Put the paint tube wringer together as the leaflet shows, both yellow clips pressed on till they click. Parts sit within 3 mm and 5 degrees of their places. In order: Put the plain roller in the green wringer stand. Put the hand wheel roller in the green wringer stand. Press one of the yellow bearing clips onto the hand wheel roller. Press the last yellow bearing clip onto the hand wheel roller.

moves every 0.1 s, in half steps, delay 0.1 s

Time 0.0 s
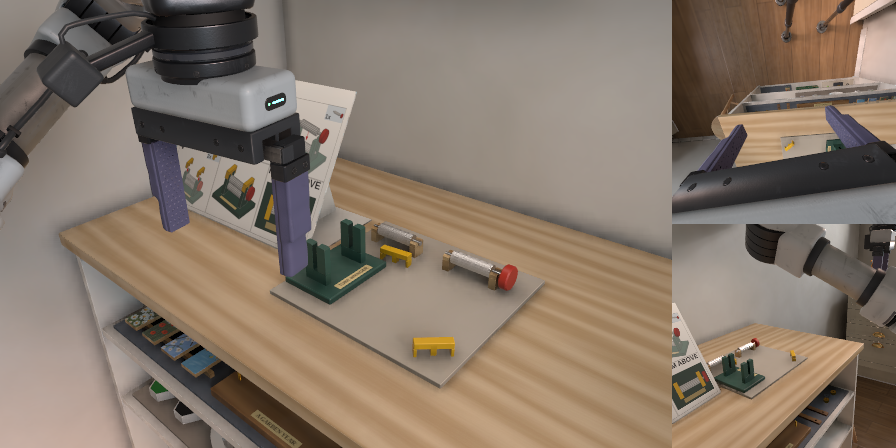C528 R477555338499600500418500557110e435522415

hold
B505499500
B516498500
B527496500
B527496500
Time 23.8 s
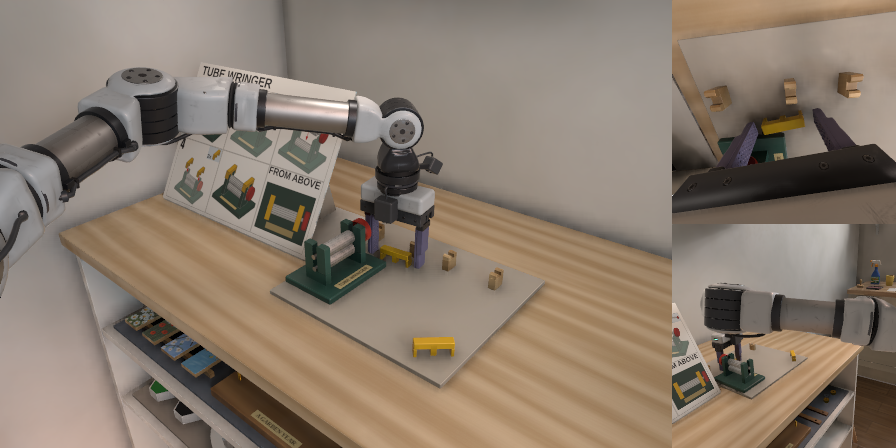C528 R521628450500600500582500442078e432555437

hold
hold
R500500500500498500460
R500500500500498500460
R500500500500500500460
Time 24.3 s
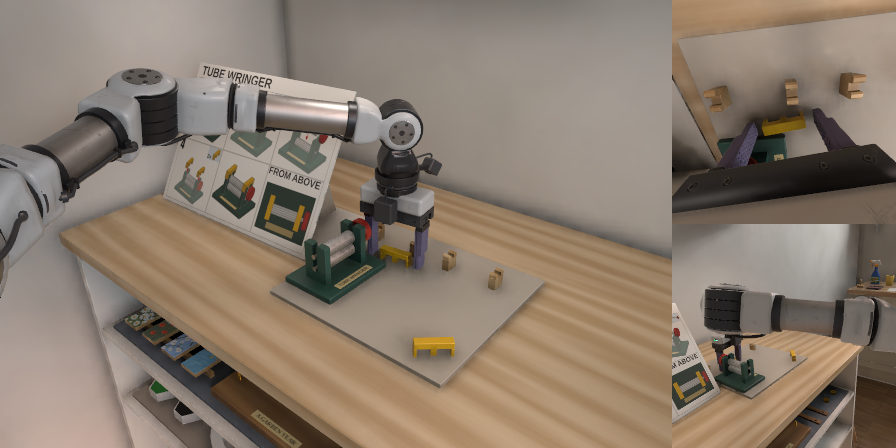C528 R521628450500600500582500443074e432556437

R500500500500500500460
R500500500500500500460
R500500500500500500490
R500500500500500500490
R500500500500500500490
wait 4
R500490500
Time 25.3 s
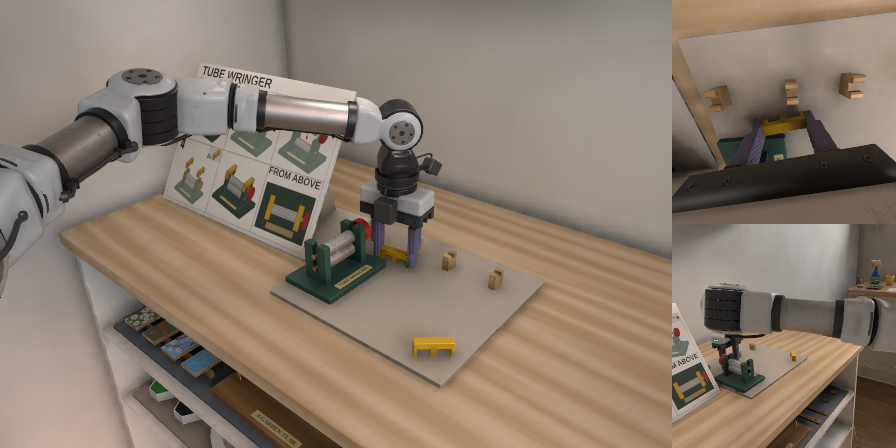C528 R521628450500600500582500443053e432556437

R500476500
R497456500500502500500
R497438500500506500500
R490420501500508500500
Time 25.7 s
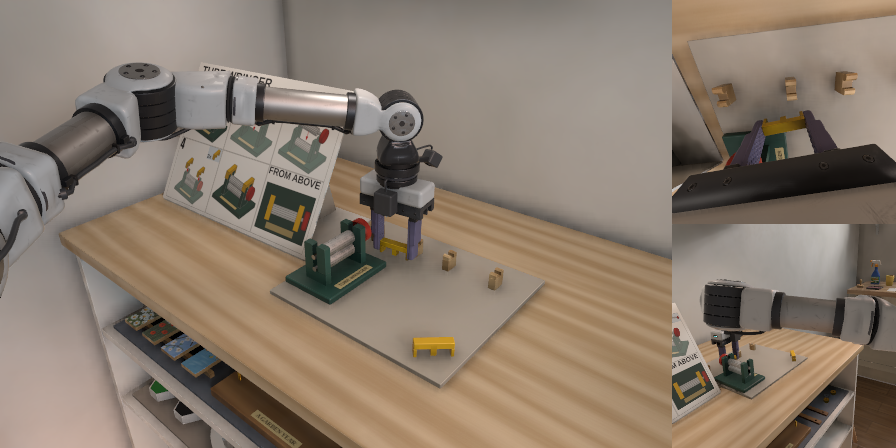C528 R520621450500600500581500442053e431551436

R477414498500510500500
R453428498500512500500
R435450497498512501500
R432480497498508501500
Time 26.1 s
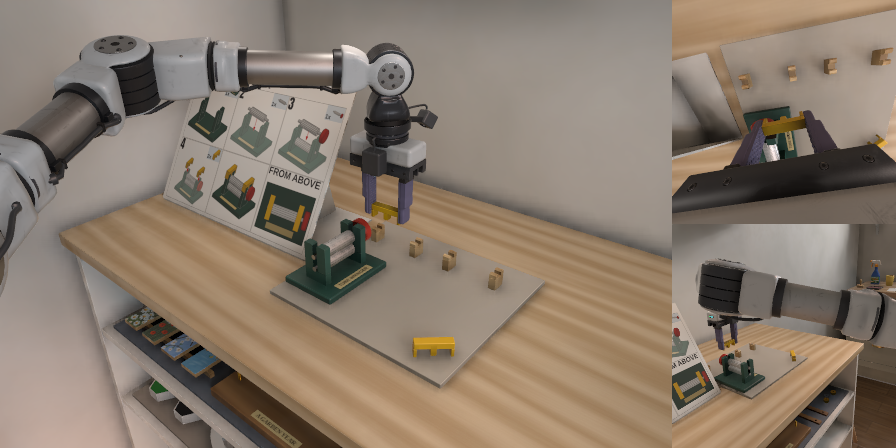C528 R513605449500600501576500436053e421543437

R442504497500504500500
R466516497
R487514500498502501500
hold
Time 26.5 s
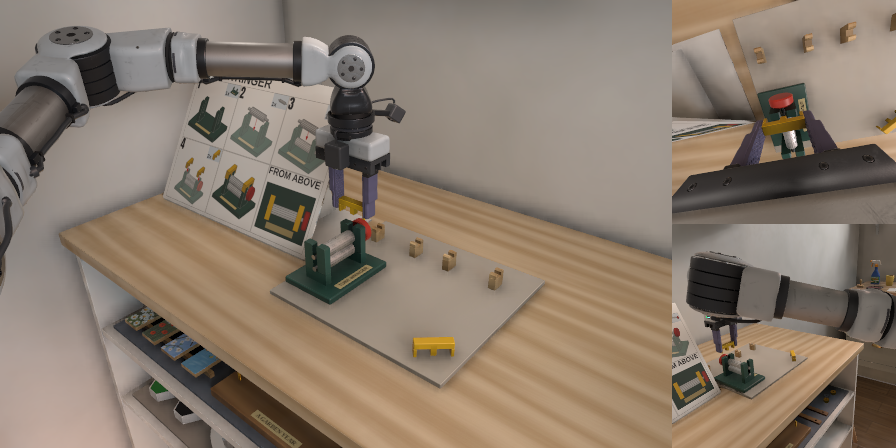C528 R503605449500600500574500433053e413542438

hold
R500500500
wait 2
R500506500
R499512498498500501500
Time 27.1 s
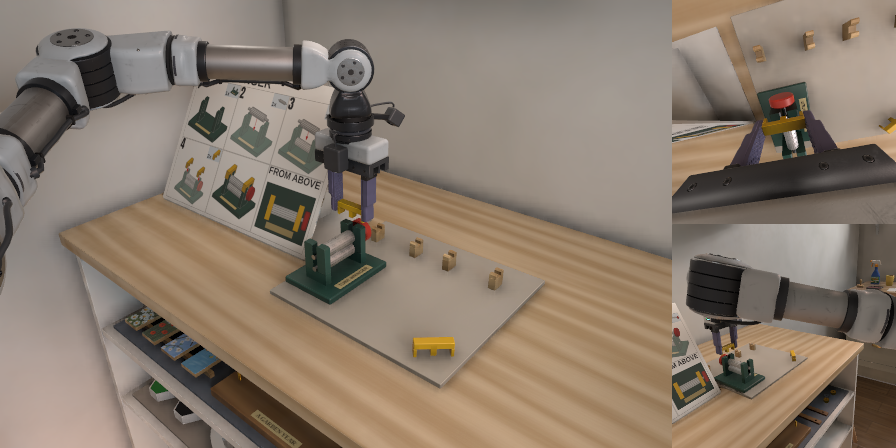C528 R503606449500600500574500433053e413543438

R499514498
R500516500
R500516500
R502518499
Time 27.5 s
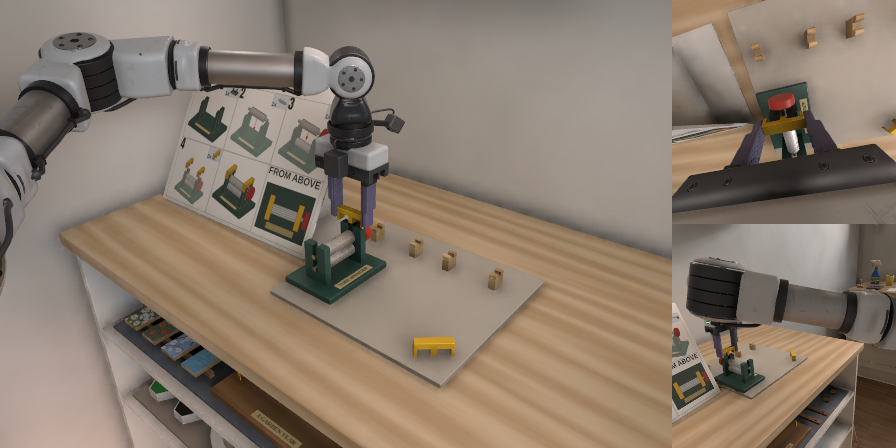C528 R503609449499600499574500433053e413544438

R500518500
R500518500
R500518500
R500524500
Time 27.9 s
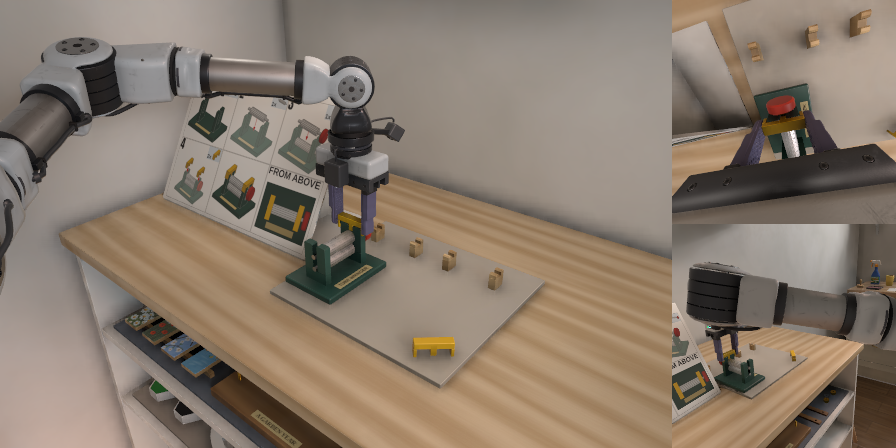C528 R503612449499600499574500433053e413545438

R500528500
R500532500
hold
hold
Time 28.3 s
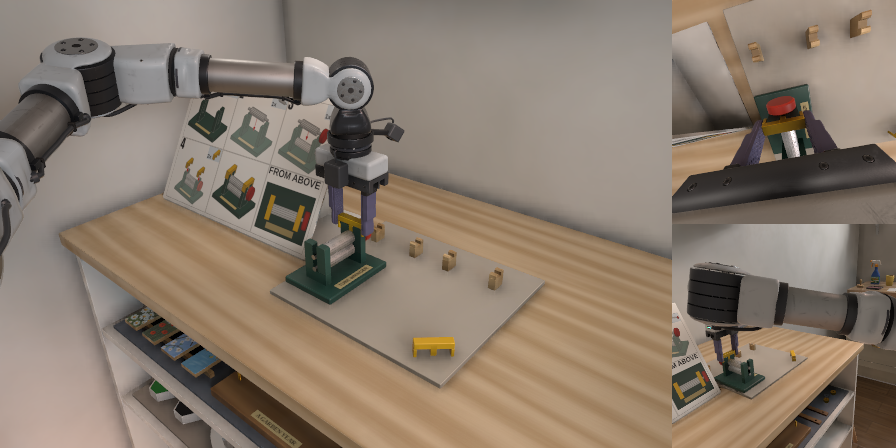C528 R503612449500600500574500433053e413546438

R500520500
R500510500
R500502500
R500498500
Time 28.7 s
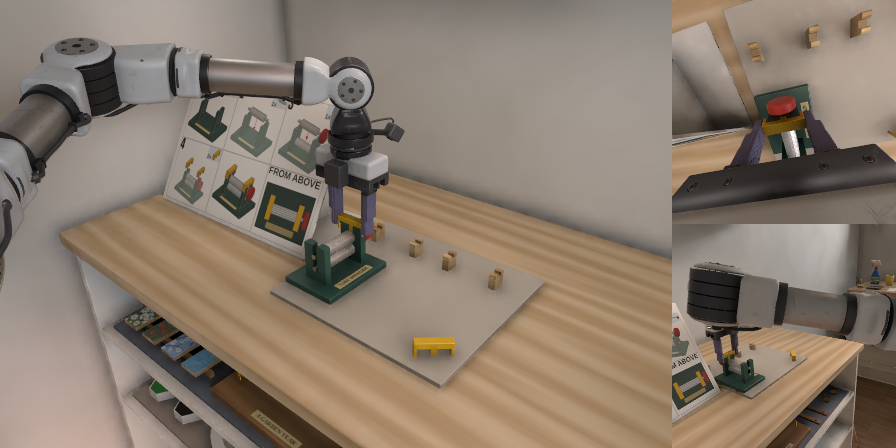C528 R503612449500600500574500433053e413545438

R500496500
hold
hold
R500496500498500501516
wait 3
